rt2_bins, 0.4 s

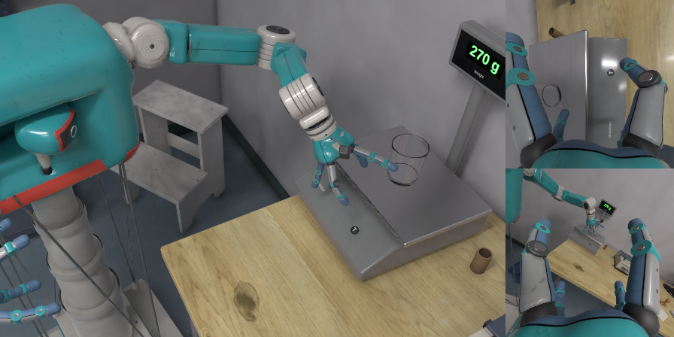R 428 -109 1211, -6 100 -7, 95 4 -29, 126, tips 0 -73 123, 72 0 123, 0 72 123, -72 0 123. L 477 501 1056, 54 27 -80, 45 -89 0, 107, tips 0 61 123, 96 0 109, 0 -60 123, -95 0 110. Camera 940 -101 1785, -58 43 -69, 59 80 0

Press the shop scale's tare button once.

0 128 128 128 128 128 128 0 128 128 128 128 128 128 128 128 128 128 128 128 146 93 103 127 131 128 38 128 128 128 128 128 128 128 128 128 128 128 128
